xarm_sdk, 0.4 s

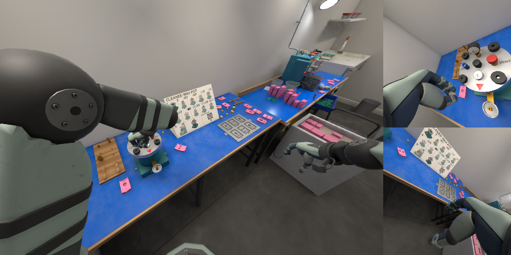R 443 -364 1077, 0 -1 -100, 98 17 0, 65, tips 13 1 105, 20 78 106, 6 78 106, -8 34 56. L 466 237 1085, 0 0 -100, -5 -100 0, 4, tips 13 -29 104, 20 -45 106, 6 -47 106, -9 -35 48. Base. Camera 137 5 1501, 74 6 -67, 8 -100 0
right.set_servo_cartesian([442.5, -364.4, 1077.1, 180.0, 0.7, 100.0])
right.set_gripper_position(680)
right.move_thumb(12.6, 0.8, 104.5)
right.move_index(20.1, 77.9, 105.7)
right.move_middle(5.5, 77.8, 105.5)
right.move_ring(-8.1, 33.9, 55.6)
left.set_servo_cartesian([465.6, 237.4, 1085.4, -179.8, 0.0, -2.7])
left.set_gripper_position(44)
left.move_thumb(12.8, -28.9, 104.3)
left.move_index(20.5, -44.8, 105.7)
left.move_middle(5.6, -46.5, 105.8)
left.move_ring(-8.5, -35.4, 48.1)
base.move(0.0, 0.0, 0.0)

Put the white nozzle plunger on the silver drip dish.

right.set_servo_cartesian([443.1, -364.5, 1076.8, 180.0, 0.8, 100.0])
right.set_gripper_position(684)
right.move_thumb(12.7, 0.6, 104.5)
right.move_index(20.0, 78.1, 105.7)
right.move_middle(5.5, 78.0, 105.5)
right.move_ring(-7.9, 33.7, 55.0)
left.set_servo_cartesian([468.8, 223.4, 1018.4, -179.7, 0.1, 9.5])
left.set_gripper_position(0)
left.move_thumb(13.1, -35.9, 102.2)
left.move_index(19.9, -42.8, 105.0)
left.move_middle(5.0, -40.9, 102.8)
left.move_ring(-8.5, -36.1, 47.4)
base.move(0.1, 0.1, 0.0)
